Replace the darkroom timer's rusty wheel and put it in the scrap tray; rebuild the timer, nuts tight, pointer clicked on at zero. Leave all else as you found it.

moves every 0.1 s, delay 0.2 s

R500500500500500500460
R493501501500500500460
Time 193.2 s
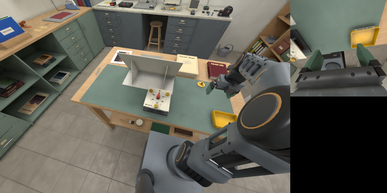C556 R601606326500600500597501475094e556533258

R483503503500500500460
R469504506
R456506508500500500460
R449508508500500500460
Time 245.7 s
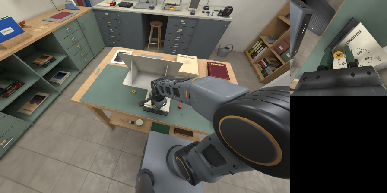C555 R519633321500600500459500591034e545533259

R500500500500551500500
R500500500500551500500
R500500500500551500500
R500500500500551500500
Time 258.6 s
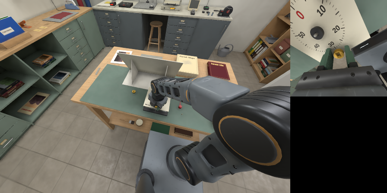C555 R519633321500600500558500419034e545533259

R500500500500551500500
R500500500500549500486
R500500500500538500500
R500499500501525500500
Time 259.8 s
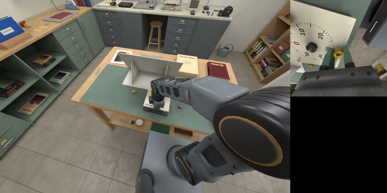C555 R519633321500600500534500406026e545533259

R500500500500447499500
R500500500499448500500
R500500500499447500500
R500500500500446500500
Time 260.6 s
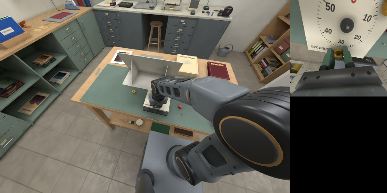C556 R519633321500600500594500533026e545532259

R500500500500447500500
R499500500500447500500
R499500500500447500500
R499500500500447500500
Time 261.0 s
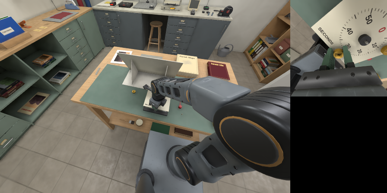C556 R519633321500600500544500590026e545532259

R499500500500447500500
R499500500500447500500
R499500500500447500500
R499500500500450499500
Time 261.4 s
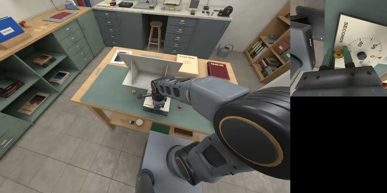C556 R519633321500600500468500595026e545532259

R499500500500469499500
R499500500500488500500
hold
hold
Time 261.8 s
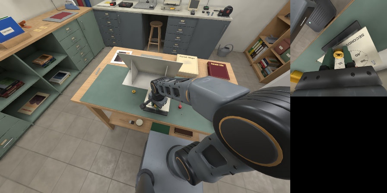C556 R519633321500600500428500569026e545533259

R499500499500500500510
R499500499500500500508
hold
R500500500
hold
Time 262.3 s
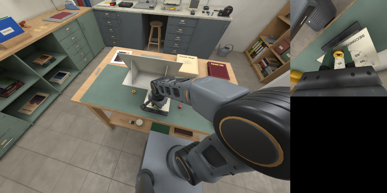C555 R519633321500600500427500568035e545532259

hold
hold
hold
R500500500500521500500
R500500500500542500500
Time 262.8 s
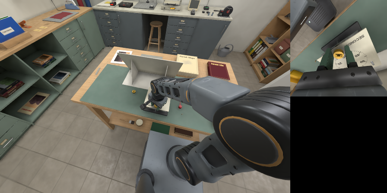C556 R519633321500600500427500569034e545533259

R500500500500551500500
R500500500500551500500
R500500500500551500500
R500500500500552500500
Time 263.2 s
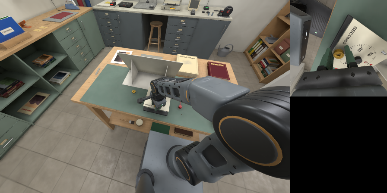C556 R519633321500600500477500597034e545533259

R500500500501552500500
R500500500501551500500
R500499500500551501500
R500500500500552501500
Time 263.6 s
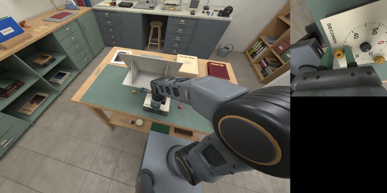C556 R519633321500600500550500586034e545533259

R500500500500551500500
R500500500500551500500
R500500500500551500500
R501500500500551500500
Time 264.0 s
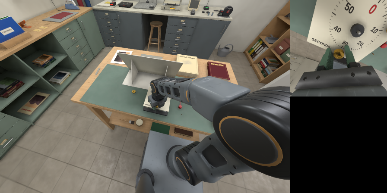C555 R519633321500600500596500528034e545533259

R500500500500551500500
R500500500500552500500
R500500500500551500500
R500500500500551500500
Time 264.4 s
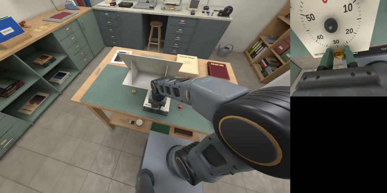C556 R519633321500600500589500454034e545533259

R500500500501552500500
R500500500501551500500
R500499500500551500500
R500500500500549500487
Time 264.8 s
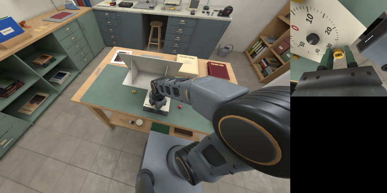C556 R519633321500600500533500406034e545533259

R500500500500538500500
R500500500500525500500
R500500500500512500500
R500500500500500500500
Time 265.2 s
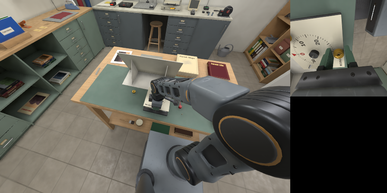C555 R519633321500600500471500404034e545533259

R500500500500479500500
R500500500500459500500
R500500500500448500500
R500500500500447500500
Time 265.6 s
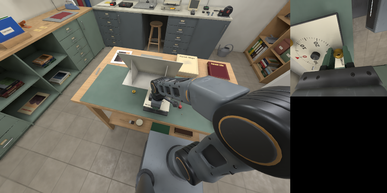C555 R519633321500600500485500401025e545533259

R500500500500447500500
R500500500500447500500
R500500500500447500500
R500500500499447500500
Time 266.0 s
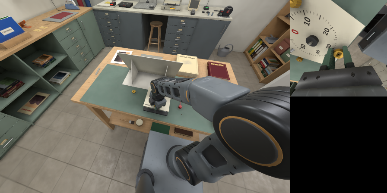C555 R519633321500600500560500420025e545532259

R500500500499447500500
R500500500500447500500
R500500500500447500500
R500500500500447500500
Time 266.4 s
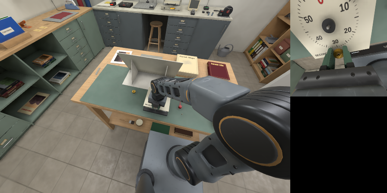C556 R519633321500600499599500485025e545532259

R500500500500447500500
R500500500500447500500
R500500500500447500500
R499500500500447500500
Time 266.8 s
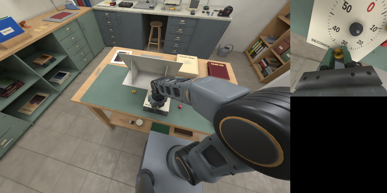C556 R519633321500600500581500559025e545532259

R499500500500447500500
R500500500500447500500
R500500500500447500500
R500500500500447500500
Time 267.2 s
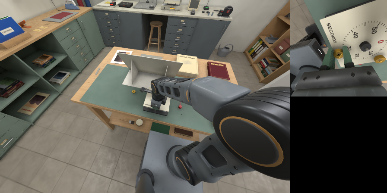C556 R519633321500600500516500599024e545532258

R500500500500446499500
R500500500500450499500
R500500500500468500500
hold
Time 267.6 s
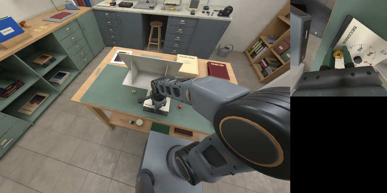C556 R519633321500600500442500581024e545532259

hold
hold
R500500500500500500510
hold
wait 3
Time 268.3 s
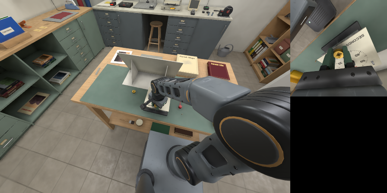C556 R519633321500600500428500569024e545532259

hold
hold
hold
R500500500500523500500
R500500500500546500500
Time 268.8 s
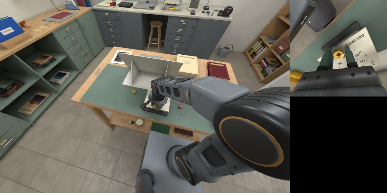C556 R519633321500600500428500569034e545532259

R500500500500556500500
R500500500500556500500
R500500500500557500500
R500500500500556500500
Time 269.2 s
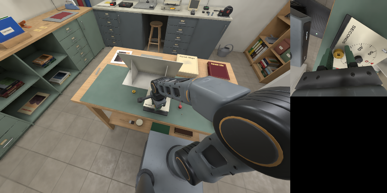C556 R519633321500600500483500599034e545533259

R500500500500556500500
R500500500500557500500
R500500500500557500500
R500500500501557500500
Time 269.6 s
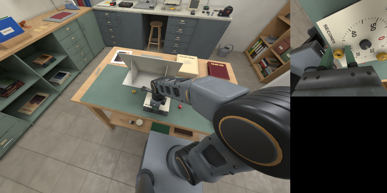C556 R519633321500600500561500579034e545533259

R500499500501556500500
R500499500500556500500
R500500500500556500500
R500501500500556500500
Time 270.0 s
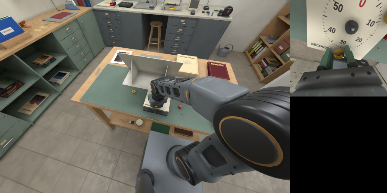C555 R519633321500600500600500507034e545532259

R500500500500556500500
R500500500501556500500
R500500500501557500500
R500500499500557500500
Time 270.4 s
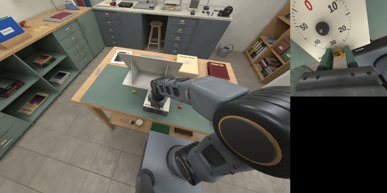C556 R519633321500600499573499432034e545533259

R500500500500557500500
R500500500501554500486
R500499500501541500500
R500499500500526500500
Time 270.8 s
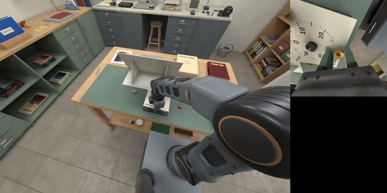C556 R519633321500600500498500400034e545533259

R500500500500512500500
R500500500500500500500
R500499500500479500500
R500497500500459500500
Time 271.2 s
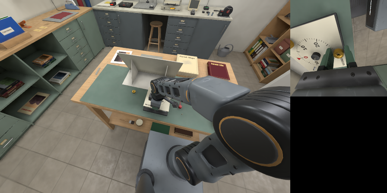C556 R519633321500600500466500406026e545533259

R500497500500448500500
R500497500500447500500
R500497500499447500500
R500497500499447500500
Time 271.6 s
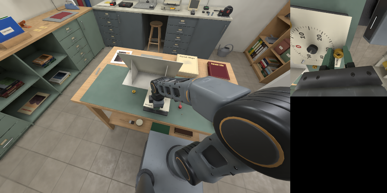C556 R519633321500600500524500403026e545532258

R500497500500447500500
R500497500500447500500
R500497500500447500500
R500497500500446500500
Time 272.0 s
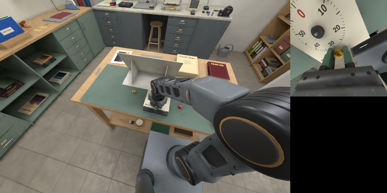C556 R519633321500600500585500448026e546532258

R500497500499446500500
R500497500499447500500
R500497500500448500500
R500497500500447500500
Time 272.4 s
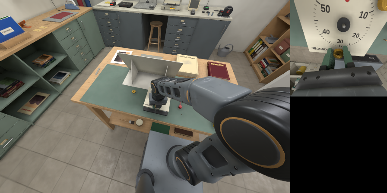C556 R519633321500600499597500524026e545532258

R499497500500446500500
R499497500500447500500
R499497500500447500500
R499497500500447500500
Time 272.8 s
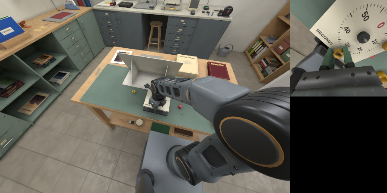C556 R519633321500600500552500585026e545532258

R499497500500447500500
R500499500500447500500
R500500500499447500500
R500500500499450500500
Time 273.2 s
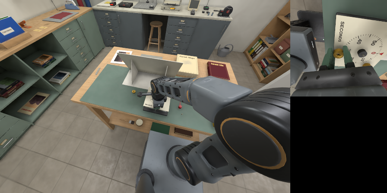C555 R519632321500600500477500597026e546532258

R500500500500468500500
R500500499500488500500
R500500499
hold
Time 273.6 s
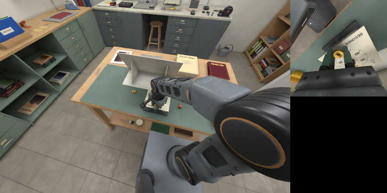C556 R519632321500600500428500569026e546532258

R500499500
R500492500
R498486501500502500500
R488488505500512500500
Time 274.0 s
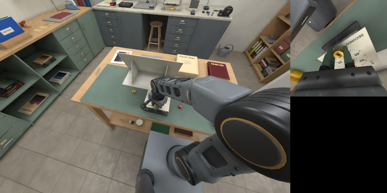C556 R519631321500600499427501569026e546532257

R476495510500523500500
R468501514500535500500
R465504515501544501500
R465506515501549501500
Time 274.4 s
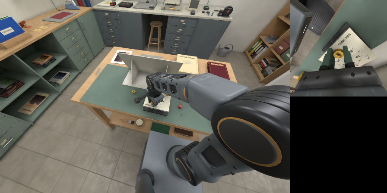C556 R510628325501600499452501588026e543533261

R468507514500549500500
R470507513500550500500
R472508512501550501500
R472509511501550501500
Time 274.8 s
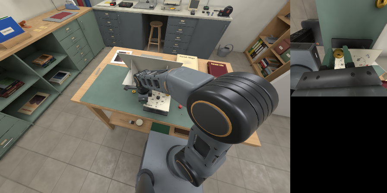C556 R498630330501600499513501599026e537535269

R473510511500550501500
R473512512500549500500
R472514512501549500500
R471518512501550501500
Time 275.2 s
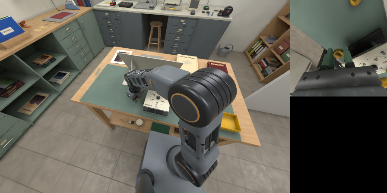C556 R484635335500600499582500558026e528541278

R472522512501549501500
R478526510500542501500
R484527506500532500500
R492522503500519500500
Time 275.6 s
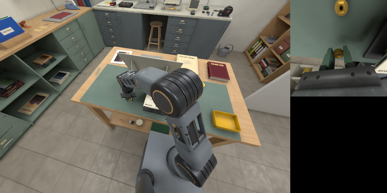C556 R473644340500600500600500492026e519549286

R498515501501508501500
R501507500
R501502500500501500500
hold
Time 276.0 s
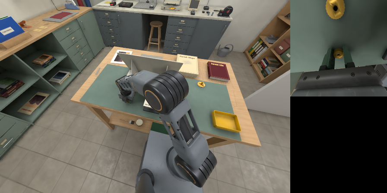C555 R471651341500600500597500475026e516552289

hold
R500500500
hold
hold
hold
R500500500500500500510
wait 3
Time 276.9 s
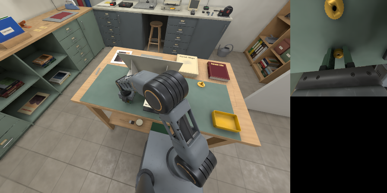C556 R471651341500600500597500474026e516552289

R500499500
R501492500
R501483500
R510476500500507500500
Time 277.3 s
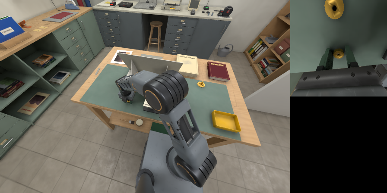C556 R471650341500600500597500474036e516552289

R520472501500516500500
R533472502500527500500
R543474502500535500500
R548478502500541500500
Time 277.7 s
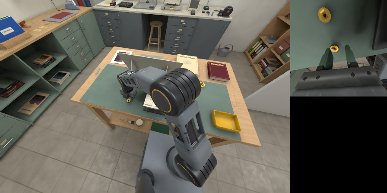C555 R479639342500600500588500453036e523545284

R549481501500545500500
R549484501500548500500
R548486502500548499500
R549488502499548499500
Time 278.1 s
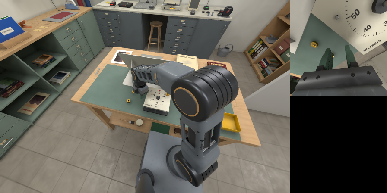C555 R499630342499600500542501409036e535539277

R550489502500548500500
R551491502500546500500
R552493502500544499500
R550498502500537499500
